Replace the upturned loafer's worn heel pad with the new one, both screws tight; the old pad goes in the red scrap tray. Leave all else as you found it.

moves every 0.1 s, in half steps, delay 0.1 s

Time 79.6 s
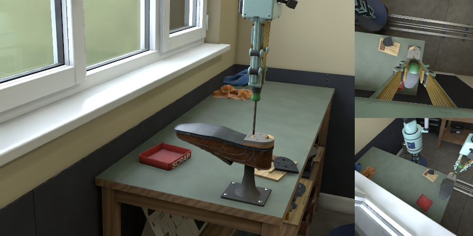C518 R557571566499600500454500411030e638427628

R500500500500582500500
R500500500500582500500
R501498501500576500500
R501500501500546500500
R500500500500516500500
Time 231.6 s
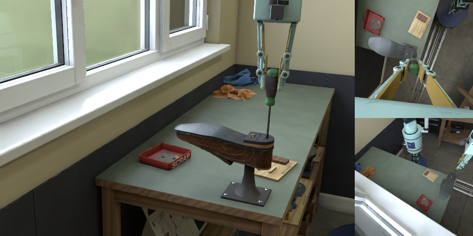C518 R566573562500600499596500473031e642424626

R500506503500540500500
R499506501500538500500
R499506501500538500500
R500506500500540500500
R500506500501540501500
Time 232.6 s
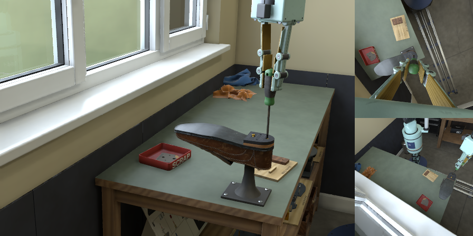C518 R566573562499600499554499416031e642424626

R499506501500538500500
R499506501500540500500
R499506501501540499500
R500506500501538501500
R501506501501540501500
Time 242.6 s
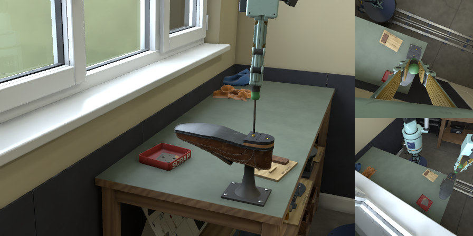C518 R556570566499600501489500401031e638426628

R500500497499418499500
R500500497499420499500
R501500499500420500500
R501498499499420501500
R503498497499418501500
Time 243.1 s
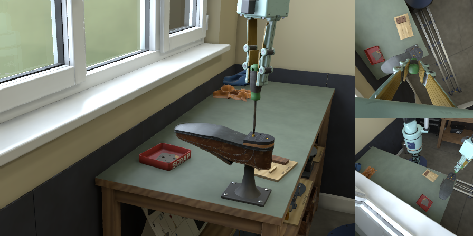C518 R556570566499600499560500420031e638426628

R501500499500418500500
R503500497500420500500
R501500499500420500500
R503498500500418500500
R503500500500418500500
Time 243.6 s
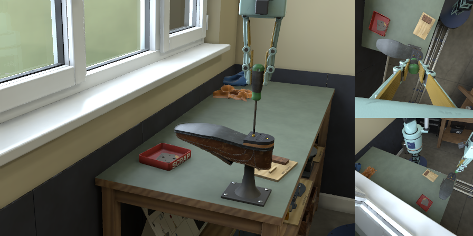C518 R557570565500600498599500484031e638426628

R503500500500420500500
R503500500500420500500
R504500502500418500500
R503500503500418500500
R501498501500420500500
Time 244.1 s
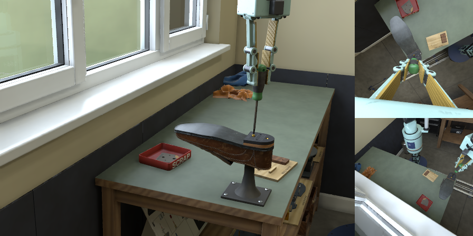C518 R558570565501600499583500556031e638426628

R501498501500424500500
R501500501500452500500
hold
R500500500500498500500
hold
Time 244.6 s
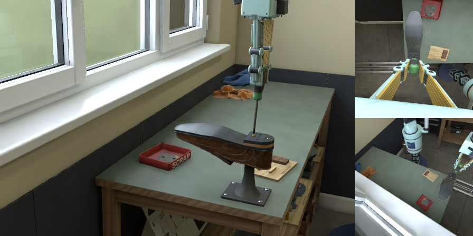C518 R558570566501600499551500586031e638426628

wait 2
R499502499
R499508499
R500512500500498500500
hold
R500504500
R500504500
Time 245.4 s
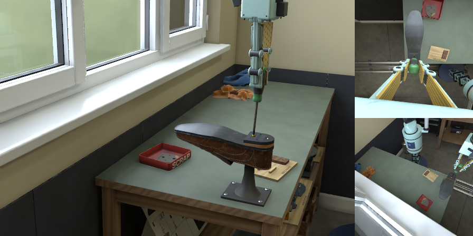C518 R558572565501600499550500586031e637427628

hold
R500504500500506500500
R500504500500534500500
R499504499500564500500
R499504499500580500500
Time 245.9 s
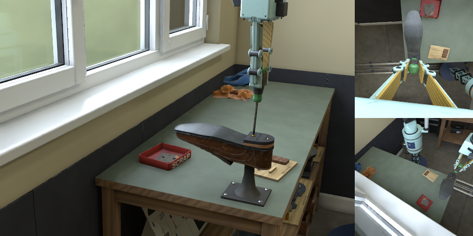C518 R558572565501600499559500581031e637427628

R496504498500582500500
R496504498500582500500
R497504500500582500500
R497504500500584500500
R497504500500584500500
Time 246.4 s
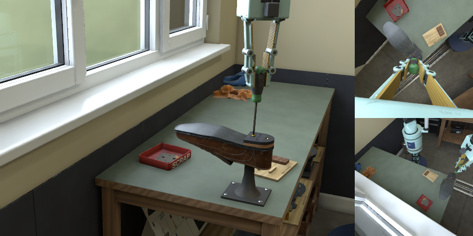C518 R557572565500600499598500520031e637427628

R496504501500582500500
R497504503500582500500
R497504503500582500500
R499504501500582500500
R499504501501582501500
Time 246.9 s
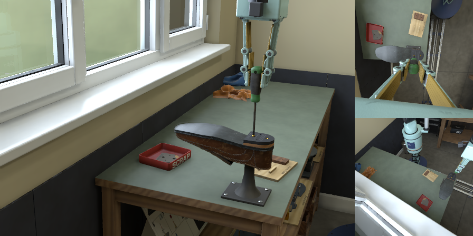C518 R556572565499600499585500447031e637427628

R500504503500584500500
R498504504500584500500
R498504504500582500500
R500504503500582500500
R500504503500582500500
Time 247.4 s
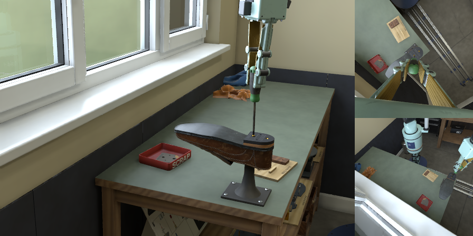C518 R556572566499600500525500403031e637427628

R500504503500582500500
R501504501500584500500
R503504503500584500500
R503504503500582500500
R503504503500582500500
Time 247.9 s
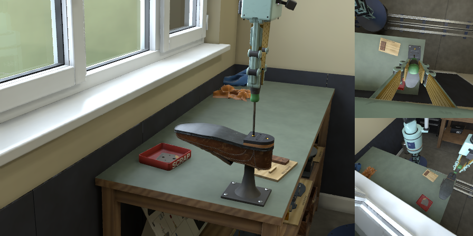C518 R556572567499600501452500412031e637427628

R501504501500582500500
R504504502500584500500
R503504500500584500500
R503504500500582500500
R503504500500582500500
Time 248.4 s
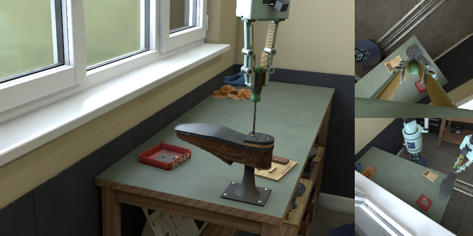C518 R557572567500600502405500470031e637427627

R503504500499582501500
R503504500499582501500
R501504499500584500500
R501504499500578500500
R501498499500548500500
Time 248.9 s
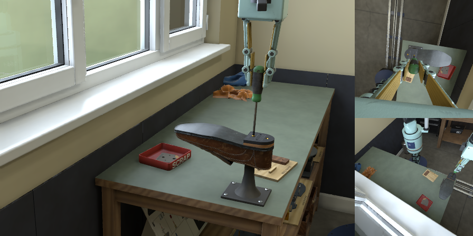C518 R558572567501600501410500544031e637427628

R501492499501512501500
R500490500500470500500
R499494501500438500500
R497498503500422500500
R496500501500418500500
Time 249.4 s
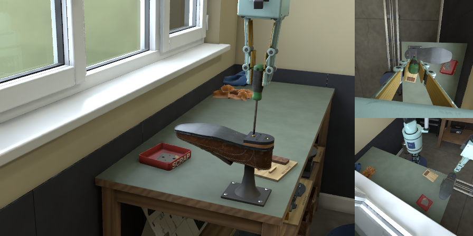C518 R558571567501600501409500542031e638426628

R496500501500420500500
R497500500500420500500
R497500500500420500500
R497498500500420500500
R496498498500418500500
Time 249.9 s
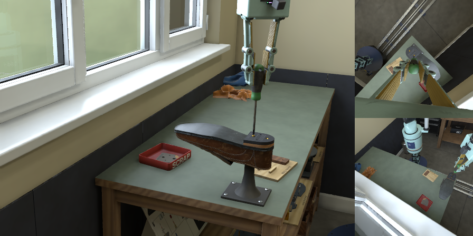C518 R557571567500600501405500468031e638426628

R496500498500418500500
R497500497500418500500
R497500497500420500500
R499498499500420500500
R499500499500420500500
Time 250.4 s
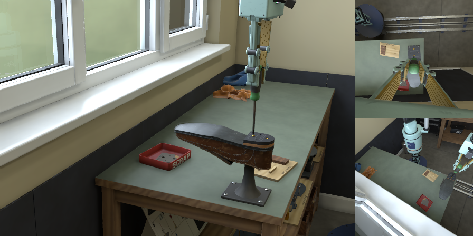C518 R556571567499600501453501412031e638427628

R500500497500418500500
R499500496500418500500
R500500497500418500500
R502500496500420500500
R502498496499420501500
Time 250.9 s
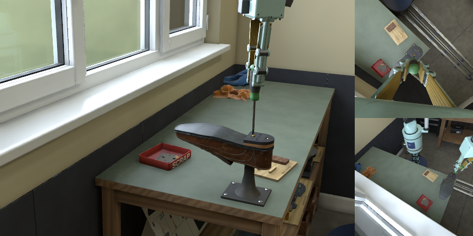C518 R556571566499600500527501404031e638427628

R502498496500418500500
R501500499500418500500
R503500497500418500500
R504500499500420500500
R504498499500420500500
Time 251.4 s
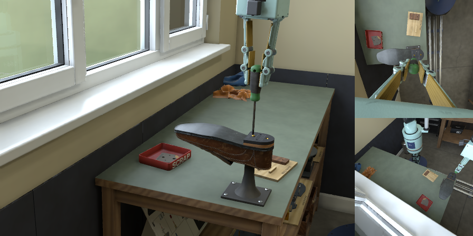C518 R556571565499600499586500449031e638426628

R501500499500418500500
R503498500499418499500
R503500500499418499500
R503500500500420500500
R503500500500420500500
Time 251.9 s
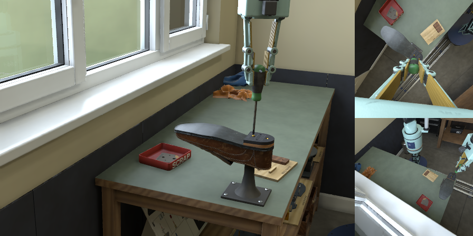C518 R557571565500600498598500522031e638426628

R504500502500418500500
R503500503500418500500
R503498503500424500500
R501498501500452500500
hold
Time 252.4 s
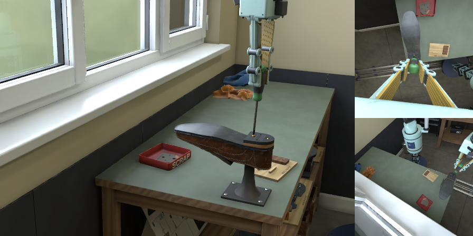C518 R558571565501600499557500582031e638426628

hold
hold
R500500500
R499504501500498500500
R499508501
R500512500
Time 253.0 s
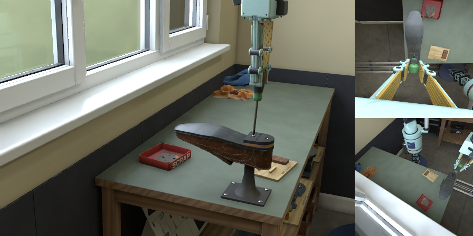C518 R558571566501600499550500586031e637427628

hold
R500506500
hold
hold
R500506500501534501500
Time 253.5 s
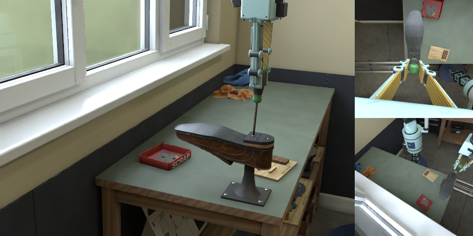C518 R558572566502600499550500586031e637427628

R499506499501568501500
R499506499500582500500
R497506497500582500500
R497506500500582500500
R497506500500582500500
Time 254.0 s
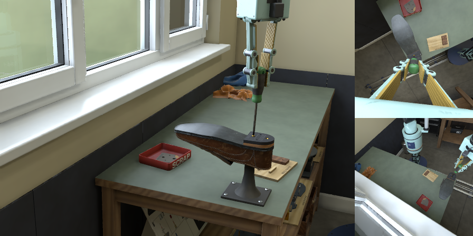C518 R557572565501600499588500548031e637427628

R497506500500584500500
R497506500500584500500
R497506500501582501500
R496506501500582500500
R497506503500584500500
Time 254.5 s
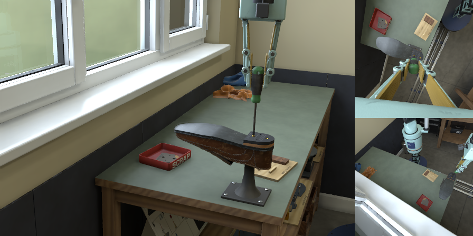C518 R557572565500600499597500475031e637427627

R497506503500582500500
R500506503501582501500
R499506501501584501500
R498506504500584500500
R498506504500582500500
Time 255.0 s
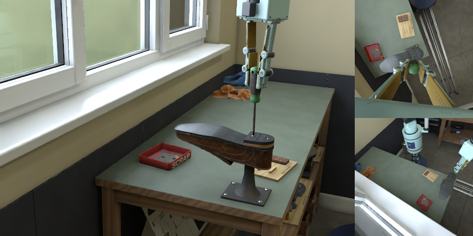C518 R556572566499600500553500415031e637427627

R498506504500582500500
R500506503501582501500
R500506503501582501500
R503506503500584500500
R503506503500584500500
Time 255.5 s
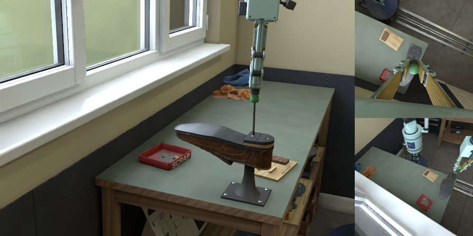C518 R556572567499600501480500402031e637427627

R503506503500582500500
R503506503500582500500
R501506501500582500500
R503506500500582500500
R503506500500584500500
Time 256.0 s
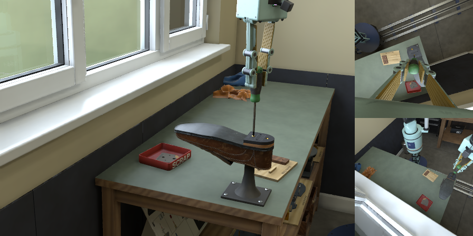C518 R556572567500600502418501442031e637427627

R503506500499582501500
R503506500499582501500
R503506500500582500500
R503506500500584500500
R503506497501582501500
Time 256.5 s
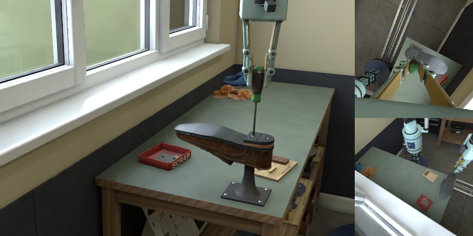C518 R557572567501600501401501514031e637427628

R503504497501578501500
R501498499500550500500
R499492501500514500500
R499490501500470500500
R499494501500436500500
